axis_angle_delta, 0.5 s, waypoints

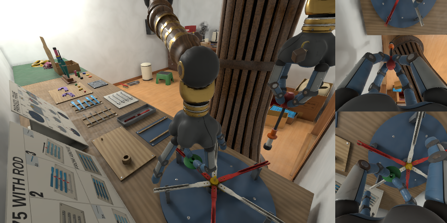R 627 -114 114, 0 0 -100, 62 78 0, 18, tips 0 -19 162, 121 0 175, 0 18 161, -121 0 175. L 414 114 261, 0 0 -100, 37 -93 0, 19, tips 0 18 179, 19 0 178, 0 -20 179, -19 0 178. Base. Camera 930 -41 484, -76 -37 -53, -41 91 -5

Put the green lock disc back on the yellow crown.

right position: -0.2 7.2 -2.9; rotation: 0.03 -0.02 1.00 16.5; gripper: 0.3; thumb: 0.0 0.1 -0.1; index: 0.1 0.0 0.0; middle: 0.0 -0.2 -0.2; ring: 0.0 0.0 0.0
left position: 0.0 0.1 0.0; rotation: -0.93 0.36 0.06 0.1; gripper: 0.4; thumb: 0.2 -1.4 -0.8; index: -2.2 -0.1 -1.3; middle: 0.0 2.4 -1.4; ring: 2.1 -0.1 -1.2
base: 0.0 0.0 0.0
